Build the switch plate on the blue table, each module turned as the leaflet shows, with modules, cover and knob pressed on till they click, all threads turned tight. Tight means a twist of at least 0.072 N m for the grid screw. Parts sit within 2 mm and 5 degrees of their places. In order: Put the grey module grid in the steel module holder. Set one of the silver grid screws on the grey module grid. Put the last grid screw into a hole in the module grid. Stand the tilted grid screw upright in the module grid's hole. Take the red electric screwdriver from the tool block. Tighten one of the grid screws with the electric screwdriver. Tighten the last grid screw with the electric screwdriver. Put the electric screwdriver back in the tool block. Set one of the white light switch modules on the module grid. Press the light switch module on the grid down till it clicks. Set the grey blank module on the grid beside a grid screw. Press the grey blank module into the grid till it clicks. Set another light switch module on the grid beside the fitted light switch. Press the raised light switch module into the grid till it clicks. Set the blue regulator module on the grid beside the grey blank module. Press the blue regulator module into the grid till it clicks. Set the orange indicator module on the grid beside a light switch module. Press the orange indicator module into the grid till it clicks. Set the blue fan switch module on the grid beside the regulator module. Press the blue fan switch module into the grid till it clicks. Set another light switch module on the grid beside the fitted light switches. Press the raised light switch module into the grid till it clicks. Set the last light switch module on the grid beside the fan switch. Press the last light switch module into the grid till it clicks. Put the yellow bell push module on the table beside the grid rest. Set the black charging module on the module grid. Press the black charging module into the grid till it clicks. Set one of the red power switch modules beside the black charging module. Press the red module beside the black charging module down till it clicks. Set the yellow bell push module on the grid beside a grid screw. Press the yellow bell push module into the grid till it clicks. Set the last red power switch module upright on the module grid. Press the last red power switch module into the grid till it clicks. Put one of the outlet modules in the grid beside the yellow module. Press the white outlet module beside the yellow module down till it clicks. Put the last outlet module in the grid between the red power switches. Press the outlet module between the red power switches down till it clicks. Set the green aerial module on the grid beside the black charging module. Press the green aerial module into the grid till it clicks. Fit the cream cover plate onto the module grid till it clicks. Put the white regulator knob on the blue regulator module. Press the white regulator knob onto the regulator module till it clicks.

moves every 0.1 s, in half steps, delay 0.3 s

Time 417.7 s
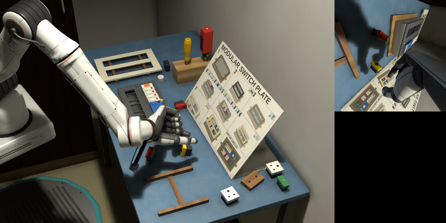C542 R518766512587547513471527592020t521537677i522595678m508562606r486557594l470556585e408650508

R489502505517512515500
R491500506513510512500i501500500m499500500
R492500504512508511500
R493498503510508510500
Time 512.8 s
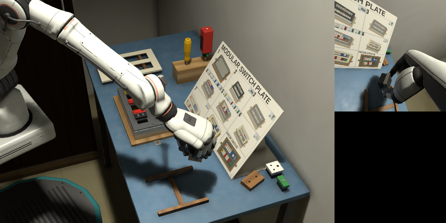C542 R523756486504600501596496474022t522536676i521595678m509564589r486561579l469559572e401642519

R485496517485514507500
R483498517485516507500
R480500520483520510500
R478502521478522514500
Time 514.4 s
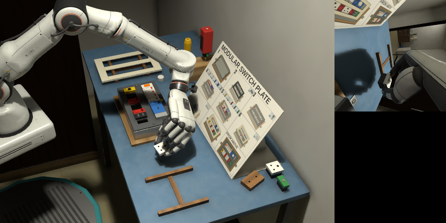C542 R497775508438569463550498413022t522536676i521595678m509564589r486561579l469559572e432669545

hold
R498506499500496503500
R497514500502494504500
R499516502
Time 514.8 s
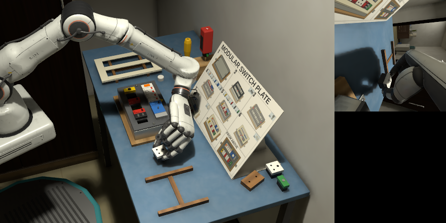C542 R496778508436568464548499412022t522536676i521595678m509564589r486561579l469559572e434672545

R499510502
R498506499
R498504499
hold
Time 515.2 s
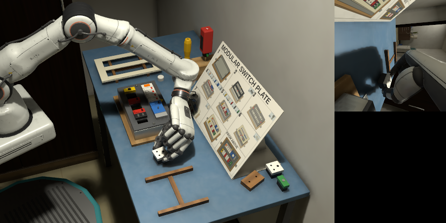C542 R496781508435567463551501414022t522536676i521595678m509564589r486561579l469559572e435673545

R497500500
hold
hold
Rt500512497i502488497
R498496499t500504499i501496499
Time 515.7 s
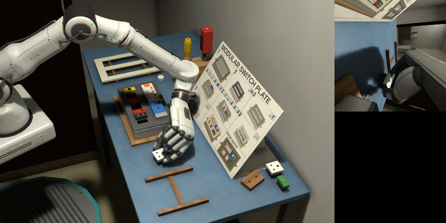C542 R496782508436567463551501414022t522536676i521595678m509564589r486561579l469559572e435673545

Rt500499500i500501500
Rt500499500i500501500
Rt500498500i500502500
Rt500498500i500502500
Rt500494500i500507500m500499502r500499502l500499502
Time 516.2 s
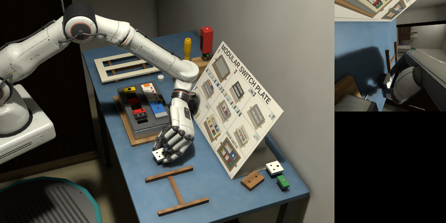C542 R496782508436567463551501414025t522534676i521597678m509564589r486561579l469559572e435673545

R497494500t500491500i500510500m500499508r500500505l501497504
R497488500t500493500m500497510r500497508l501497508
R499478502m499498510r500499504l501499505
R499468502m499500508r500496506l501500503
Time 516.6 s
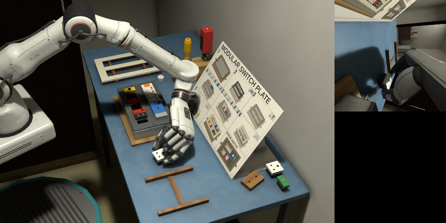C542 R496781508436567463551501414033t522529676i522604678m509563592r486560582l469558574e435673545

R497464500r500498507l501500502
R496476499m500501503l500500502
Rr500500503l500500502
Rm500500501r500501501l500500503
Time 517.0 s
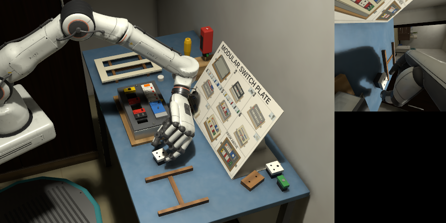C542 R496776508436567463551501414039t522525676i522608678m509562604r486557590l470556580e433670545

hold
R498494499
R498480499l501500501
R498462499502506497500
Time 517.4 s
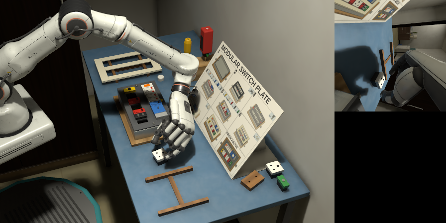C542 R496775508436567463551501414039t522525676i522608678m509562605r486557593l469556583e432670545

R498458496505526486500
R497464490508548476500
R494480488507562470500
R492492487505568466500
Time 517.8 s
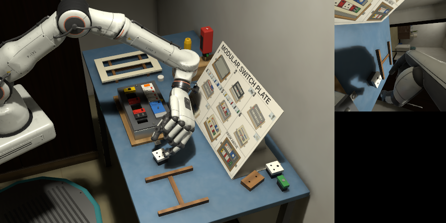C542 R496768508436571469543500410039t522525676i522608678m509562605r486557594l470556584e431667543

R490500490501572464500
R490500493497572463500
R489500495490570466500
R488500496485570467500
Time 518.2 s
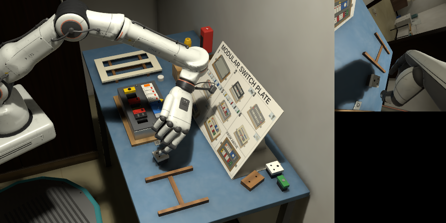C542 R495767508450586502494498400039t522525676i522608678m509562605r486557594l470556584e431666536

R488502499480570470500
R487502501477570474500
R490510503476566478500
R492516504476560482500
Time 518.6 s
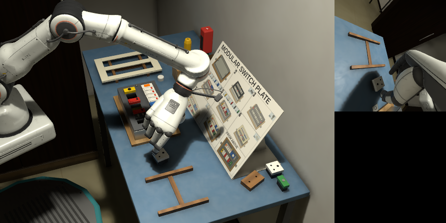C542 R495768508479597510442496418039t522525676i522608678m509562605r486557594l470556584e429664532

R493528503483540490500
R496532502491518496500
R497520500
R497504500
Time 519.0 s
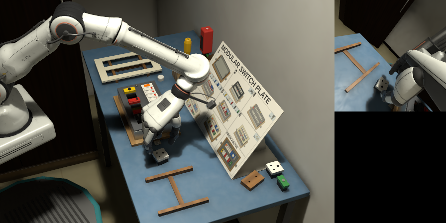C542 R495773508495600499413495451039t522525676i522608678m509562605r486557594l470556584e431666531

hold
hold
R498504499501500498500
R500510500501502498500
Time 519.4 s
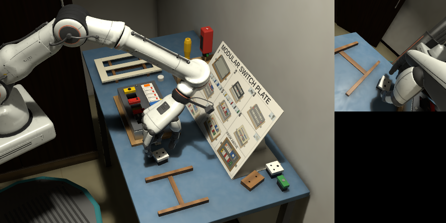C542 R495776508495600497412495453039t522525676i522608678m509562605r486557594l470556584e432667531

R497516500
R497518500
R497516500
R497510500
